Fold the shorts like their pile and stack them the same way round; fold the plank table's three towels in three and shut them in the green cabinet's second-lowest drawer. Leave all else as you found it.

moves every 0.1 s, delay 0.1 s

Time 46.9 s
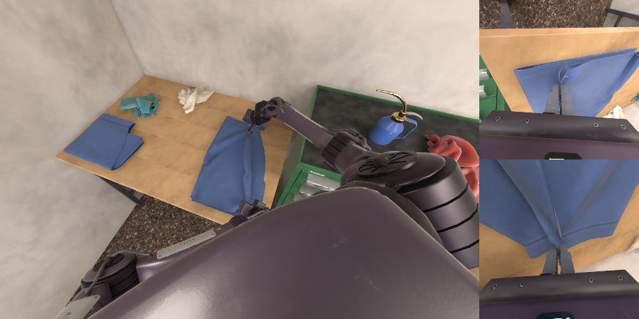C557 R513676413484586549411466530004e567599317 L505676307475583550415457529002e437612245 E468557

R500498498
R500497498
L500499499
hold
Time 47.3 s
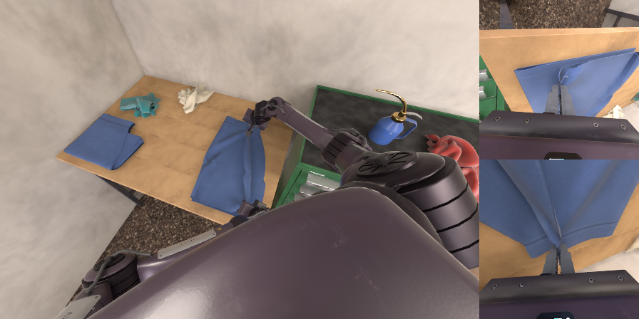C557 R513676413484586549411466530004e567599317 L505676307475583550415456529002e437612245 E468557

hold
R501500498 L501500497
R501501498 L503501496
R502501499 L504502495
R502502499500501501500 L504502494
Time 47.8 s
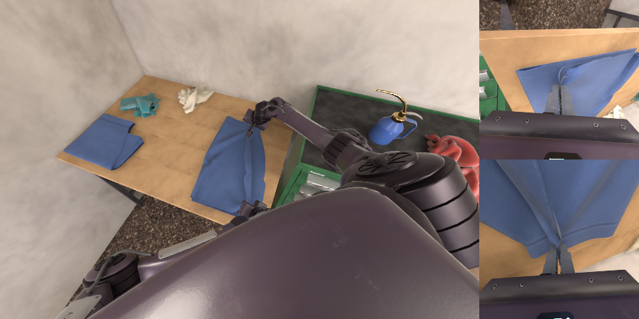C557 R513676413484586549411466530005e568599317 L506676306475583550415456529002e438612245 E468557

R501502499 L503501494501501500500
R501501499 L503501495
hold
hold
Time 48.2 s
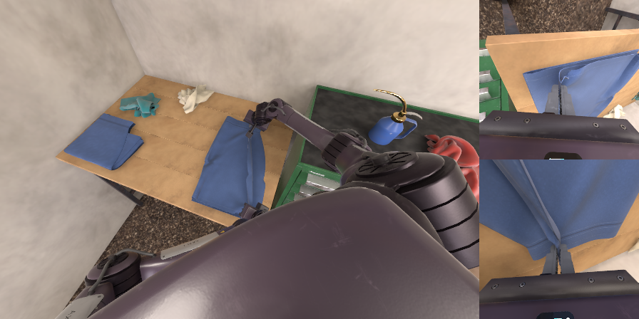C557 R513678413483586549412465531005e567599316 L507677305475582551415456530003e438612246 E468557

hold
R500499499501500500525 L500499498500500500527
hold
hold
hold
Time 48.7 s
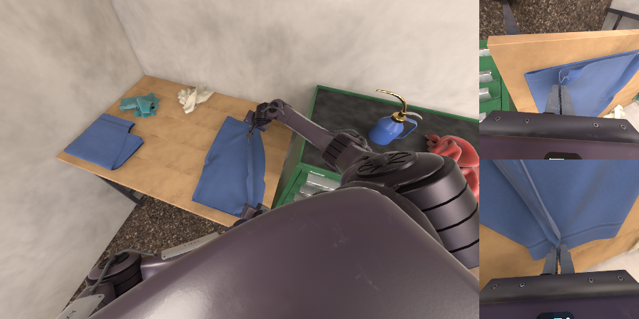C557 R514678413483586549411465531005e568599316 L508677305475583551415456530003e439612246 E468557

hold
hold
hold
hold
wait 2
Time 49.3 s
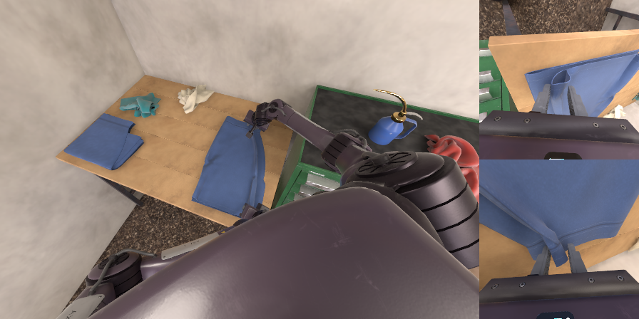C557 R514678413483585549412465531030e567599316 L508677304475583551415456530030e439612246 E468557

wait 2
R506496496 L506498496
R511493494499500499500 L512496492499500499500
R513489493 L515493490
R511486492499500498500 L514489491
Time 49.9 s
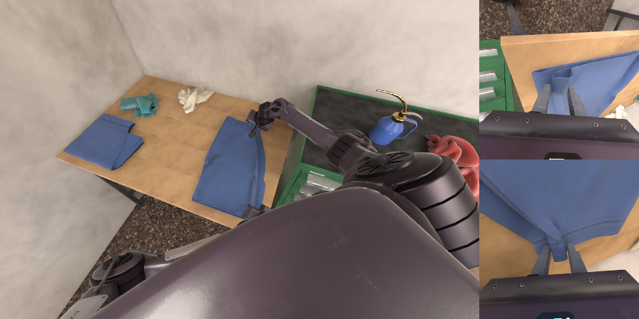C557 R517676412484586548411466531030e570599315 L511676303476583550415457530030e440613245 E468557

R508484493499500496500e508492503 L509487492499500497500
R505482494498500494500 L504485494498500495500
R501480494498500493500 L501481494498500495500
R499477494498500493500 L500478494499500495500
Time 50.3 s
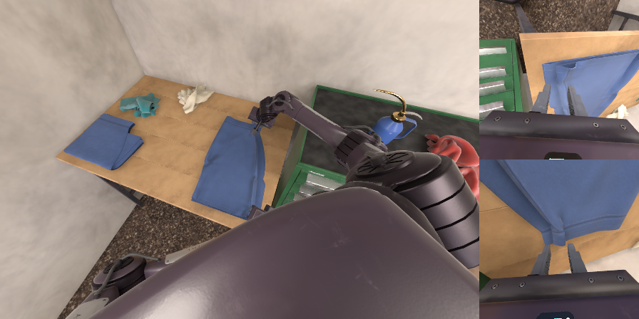C557 R520669409490588547409473532030e574596316 L514670300480585548413462531030e441614244 E468557

R499475493497500494500 L499476493499499496500
R498475492497500494500 L497474492498500496500
R496478492498500495500 L496477492499500496500
R496482493499500496500 L496481494499500497500
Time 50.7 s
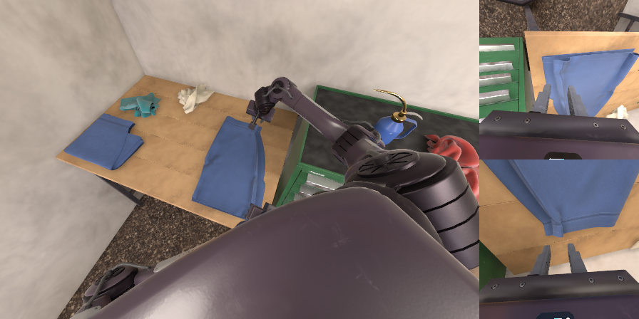C557 R519659407498590543407483532030e573594318 L514659297486588546410469532030e438616239 E468557

R497489496 L497489497
hold
L500500499
hold
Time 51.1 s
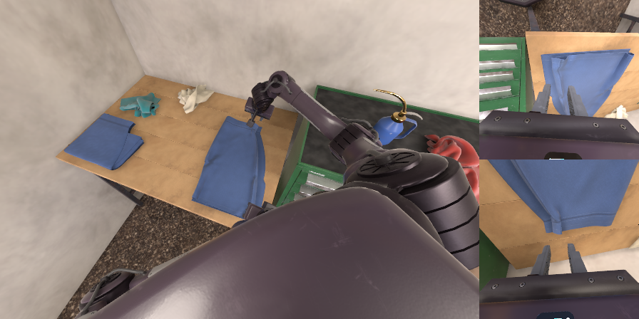C557 R519655406501590543407485532030e571594319 L513656296487588545410471532030e437617237 E468557

hold
hold
R499498498
R498498498
L499500498
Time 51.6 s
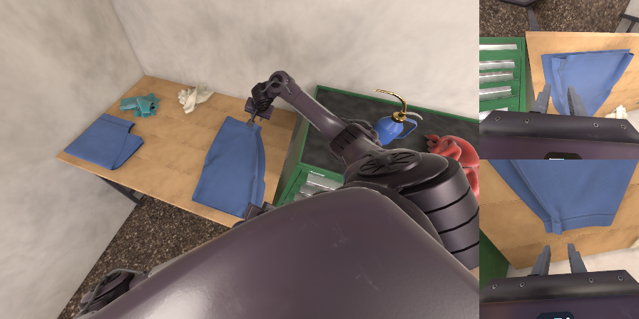C557 R518655406500590543407485532030e571594319 L513656296487588545410471532030e437617237 E468557

hold
hold
L500499499
R499499497500499499540 L498499499500498499540
R496500495500497499540 L494500500500496499540
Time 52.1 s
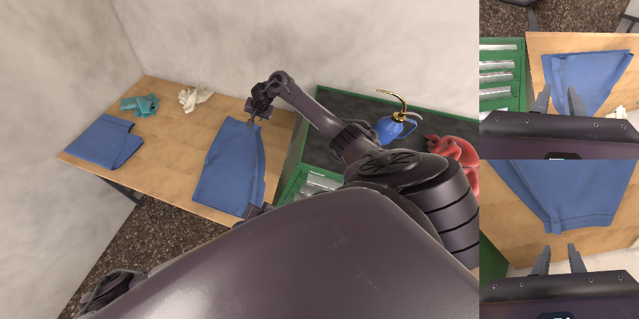C557 R518655405501590543407485532030e571594319 L513656296487588545410471532030e437617237 E468557

R493500493499494499540 L490501501500494499540
R492500491499492498540 L487501502500493498540
R490500489499491498540 L485501502500491497540
R488501488499490498532 L483501502500489497533
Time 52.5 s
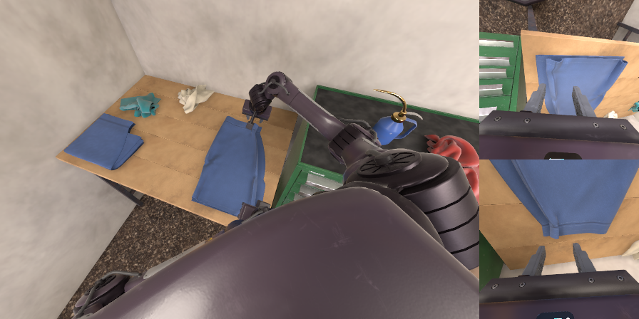C557 R515656403499591542404488523055e571594319 L508656297485589543406474523054e435617236 E468557

R487501487499488497500 L480501503500488497500
R486502485499486497500 L478502504500487496500
R484502484499485497500 L476503505500485496500
R483502483498484496500 L475503505500484496500
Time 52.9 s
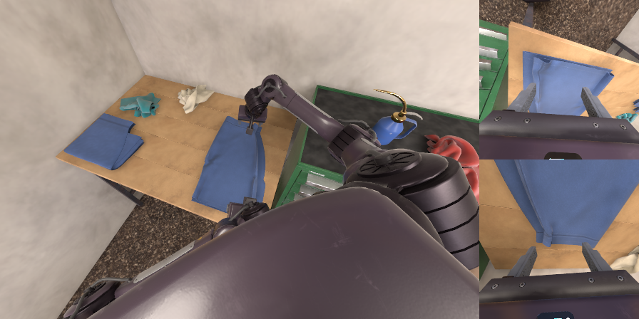C557 R509657397495592540400492504080e571595319 L499657299482590540402479504079e432618233 E468557

R482502482498484496500 L473502505499483496500
R482502482498484496500 L473502505499483496500
R483502482498483497500 L473503504500484496500
R482502482498483497500 L474503504500484495500
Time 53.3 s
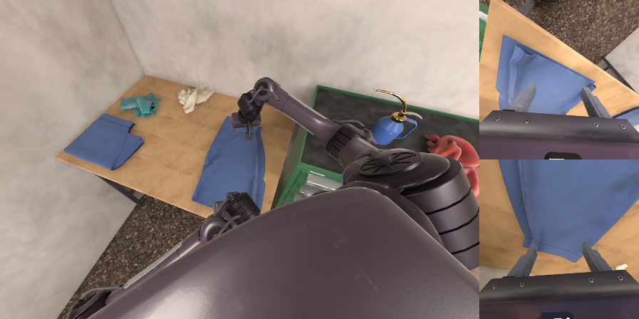C557 R502658390491593535402498479080e569595319 L488659302478592534403485479079e429618228 E468557

R483502482499484496500 L474502505500483495500
R483502482499484496500 L474502505500483496500
R483502482498484496500 L473503505500483496500
R482502482498483497500e490498505 L474503505500483496500
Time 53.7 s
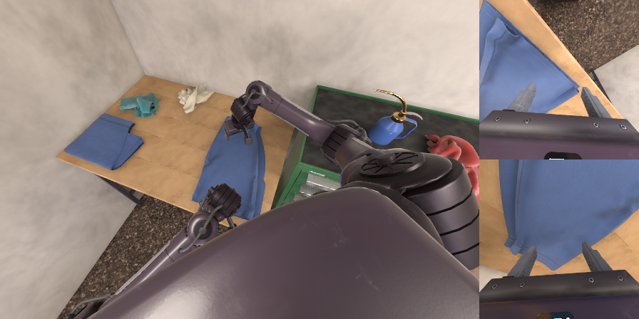C557 R494660382488595530411503455080e567596320 L476660305477593528411492455079e428619224 E468557

R482502481498483497500 L474503505500484496500
R484502482498484496500 L474502505499484496500
R483502482498484496500 L474502505499483496500
R483502482498483496500 L475502505500483496500
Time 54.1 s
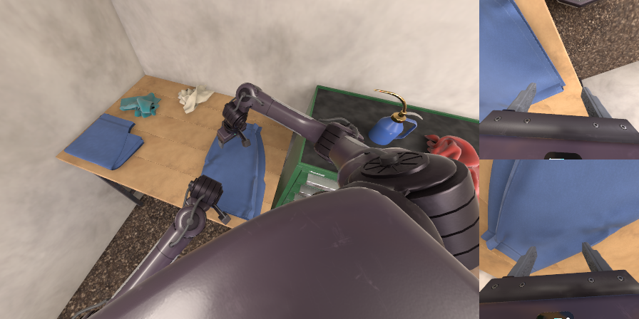C557 R487662375486596524425506434080e563595322 L465662307477595521425497433079e429621220 E468557

R483502482499484497500 L474503505500484496500
R483503481499484497500 L474503505500484495500
R483502482498483496500 L475502505500483495500
R483502482498483496500 L475502505500483496500
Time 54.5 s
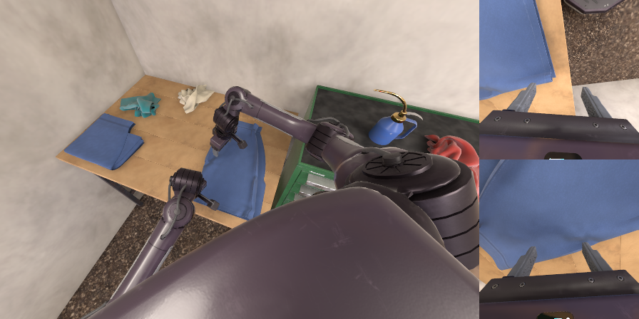C557 R479663367486597518445507417080e557596323 L453663310480597514445501417079e432622218 E468557

R483502482498484496500e484493508 L474502505500484496500
R484502482498484496500e484489510 L474503505499484496500
R484501482499484496500e483489509 L475502505499483496500
R484502481498484497500e482490508 L475502505500483496500
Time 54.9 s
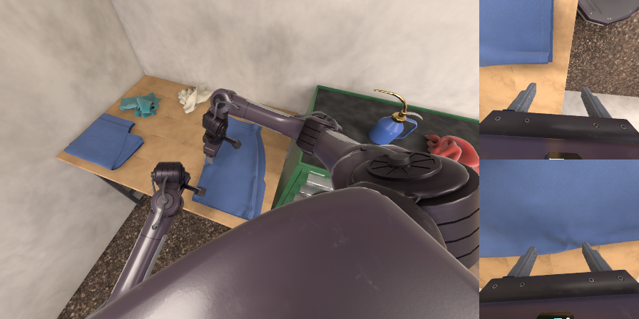C557 R472664359488599512468508405080e550593326 L442665313484598508468503405079e435622220 E468557

R484502482498484497500e480489508 L475502505500483496500
R484502482498483496500e478489507 L475502505500484496500
R483502482498483496500e477489505 L475502505500484496500
R484502482499484497500e476490504 L474502505500483496500
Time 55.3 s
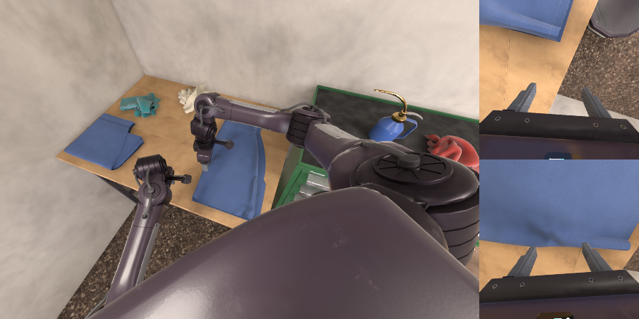C557 R465666352492599506494506400080e543589329 L431666315489599504494504400079e438622223 E468557

R485502483499484497500e476489504 L476502505500484496500
R486502483498485497500e475488503 L478502505499485496500
R486501485498486497500e475488502 L479501505500486496500
R488501486499487497500e477488501 L481501504500487497500
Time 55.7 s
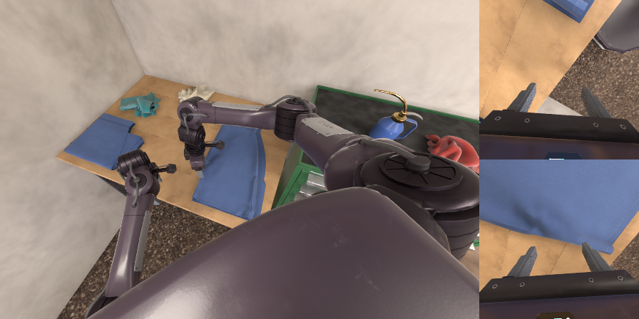C557 R458667345495600502518503402080e534584331 L420667318495600501518502402079e439620229 E468557

R490501487499489497500e480490499 L484501503500489497500
R491500489499491498500e482492498 L486500503500491498500
R493500491499492499500e484495498 L488501502500492498500
R495501493500493499500e486496498 L491500502500493499500
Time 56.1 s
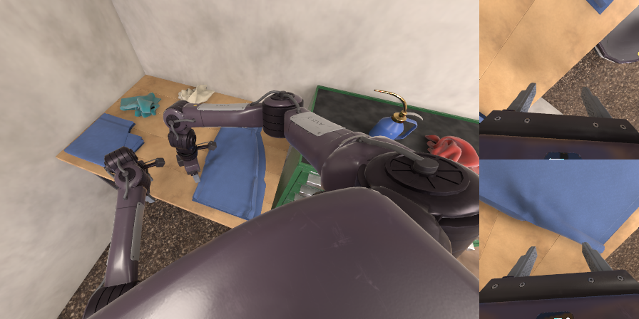C557 R454668340499600500534501406080e525580331 L413668320499600501534501406079e440618234 E468557

R497500495500496499500e489495499 L494500501500495499500
R498499497
hold
R501499499
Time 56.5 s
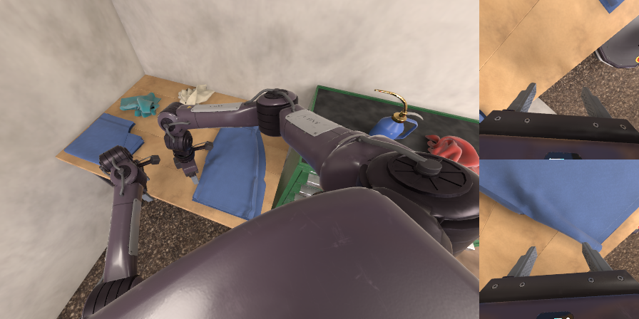C557 R452668339500600500539500408080e522578330 L411668321501600500540500408079e440617236 E468557

hold
hold
hold
R502500500 L500499500
hold
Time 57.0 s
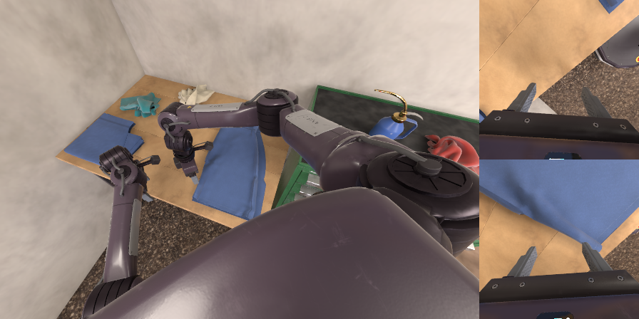C557 R452668339500600500539500408080e522578330 L411668321501600500540500408079e440618236 E468557

hold
hold
B500501497
B501504489
B503508478
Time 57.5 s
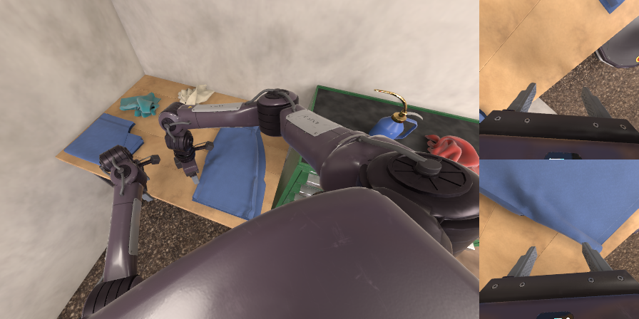C557 R453668339500600500538500408080e522578330 L411668321501600500540500408079e439617236 E468557

B505511466
B506515455
B507518445
B508521438
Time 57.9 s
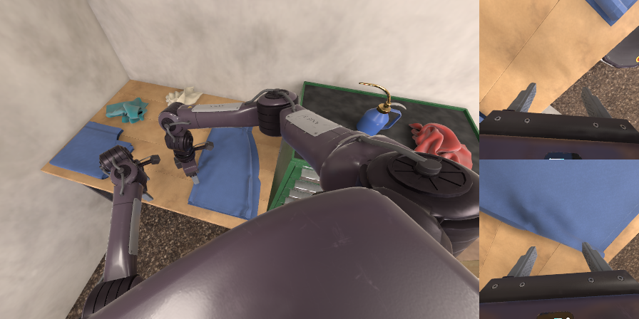C557 R453668339500600500539500408080e522578330 L411668321501600500540500408079e439617236 E468557

B510522432
B510524427
B510525425
B511525424
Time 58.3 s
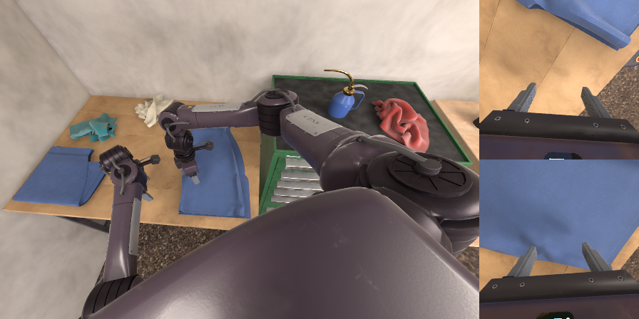C557 R453668339500600500539500408080e522578331 L411668321501600500540500408079e439617236 E468557

B511524425
L501499499 B510523429
B509522434
B508520440
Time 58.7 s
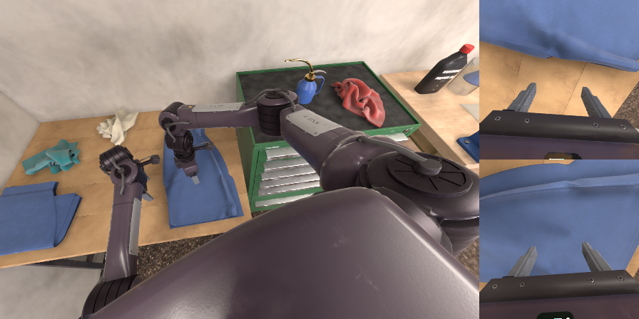C557 R453668339500600500538500408080e523578330 L411668321501600500540500408079e440617236 E468557

B507517448
B506514457
B504510468
B502506480
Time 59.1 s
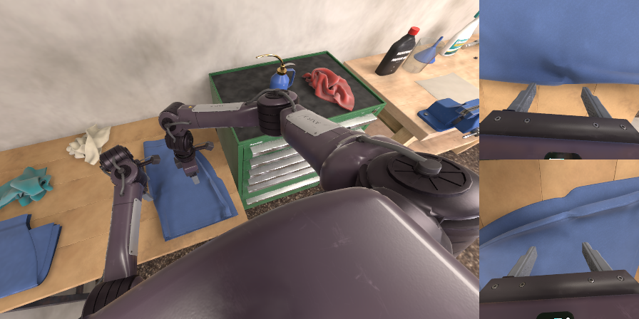C557 R453668339500600500538500408080e523578331 L411668321501600500540500408079e440617236 E468557

B501503492
hold
hold
hold
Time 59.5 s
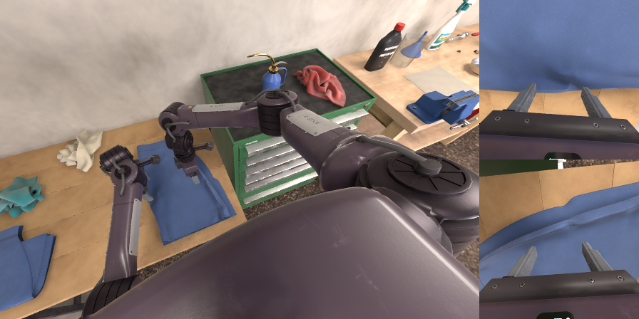C557 R453668339500600500539500408080e523578330 L411668321500600500540500408079e439617236 E468557

hold
E502500
E517499
E545497
E578494
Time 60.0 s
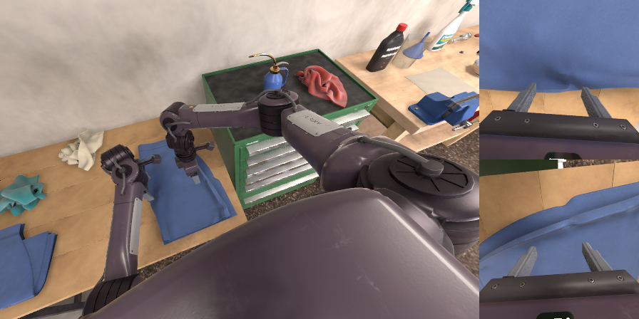C557 R455668340500600500537500407080e524578330 L413668322501600500538500407079e440617237 E469557

E603492
E611491
E600492
E570494
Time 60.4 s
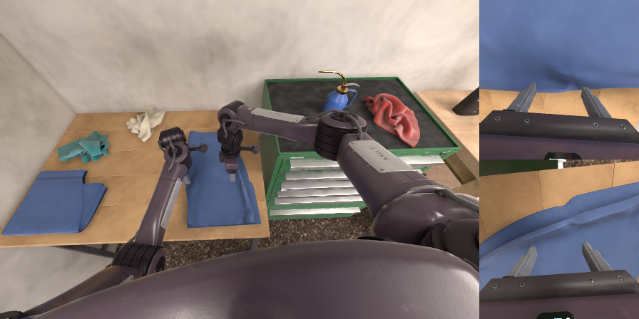C555 R499669348500600500499500400080e559578313 L454669348501600500500500400079e446618259 E492556

hold
hold
hold
hold
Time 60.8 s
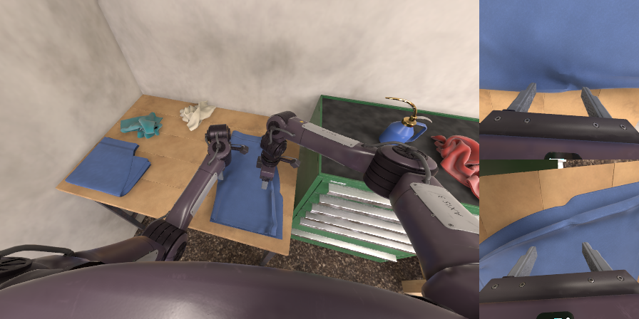C554 R526669345500600500475500403080e577579296 L483669355501600500476500403079e454618271 E505554

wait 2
R499500499 L500500499
R497506499 L500507499
R494513500 L499514500
R492517501 L499518501
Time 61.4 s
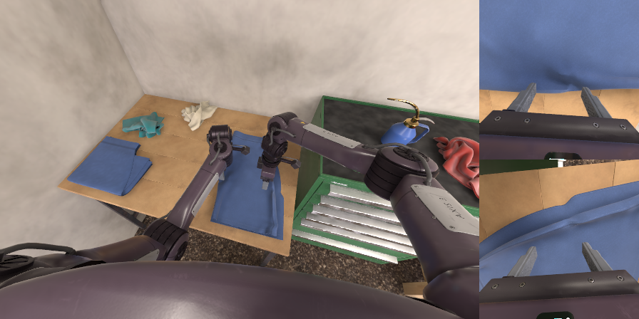C554 R526670345500600500475500403080e576579296 L483670356501600500476500403079e455618271 E506554

R490518501500499500500 L500518501
R491517501 L500517501500500501500
R493515501 L500515500
R496509500501500500500 L500508500
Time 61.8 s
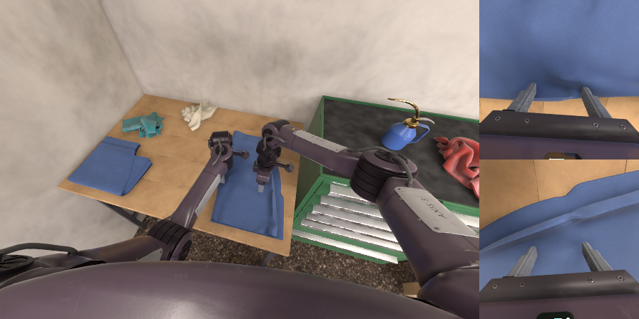C554 R523678346500600499476499403080e570582296 L483679356500600500476500403079e457618271 E506554

hold
hold
hold
L499500499
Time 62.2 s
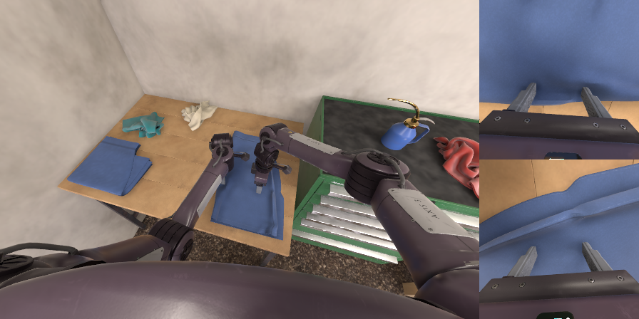C554 R522681346500600500476500403080e568583296 L483681357500600500476500403079e458618271 E506554

L499501499
L500502499
L500503498
R500499498 L500503499
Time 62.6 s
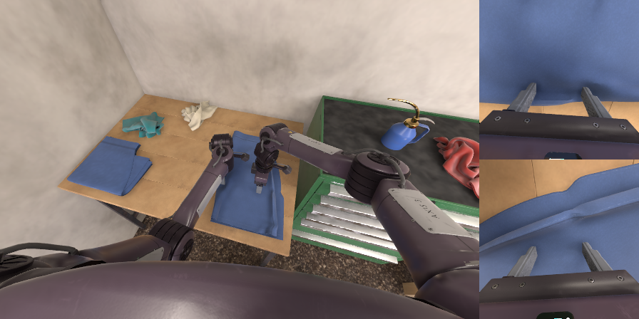C554 R522681346500600500476500403080e568583296 L483682357500600500476500403079e458617271 E506554

L500504499
L500504499
hold
hold
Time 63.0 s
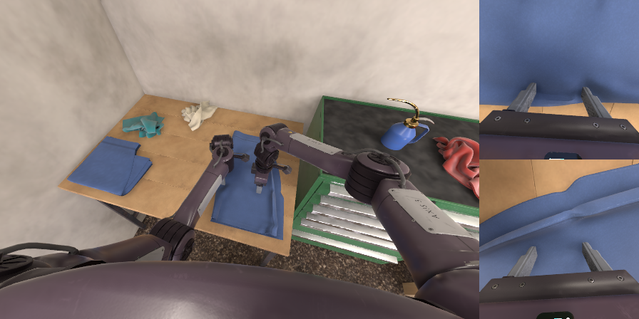C554 R522681346500600500476500403080e568584296 L483683357500600500476500403079e459617272 E506554

hold
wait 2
R502501499
R505502499
R508502498500500499500
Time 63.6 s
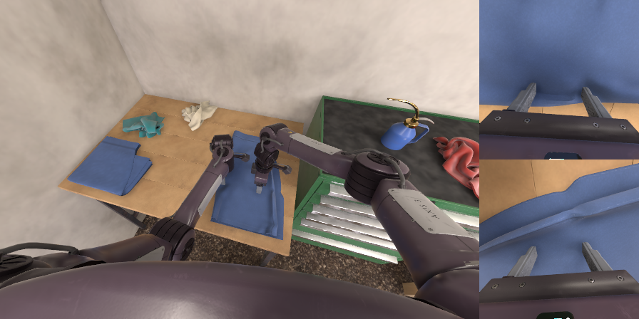C554 R522681346500600500476500403080e568584296 L483683357500600500476500403079e459617272 E506554

R510501497499500498500
R511500496499500497500
R513499496499500496500
R514499496499500496500
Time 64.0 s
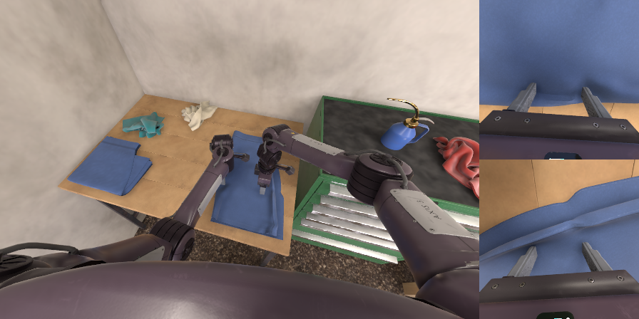C554 R526682345503600499476500403080e570584296 L483683357500600500476500403079e459617272 E506554

R514499496499500495500
R514499495499500495500
R514499495499500495500
R515499495498500496500
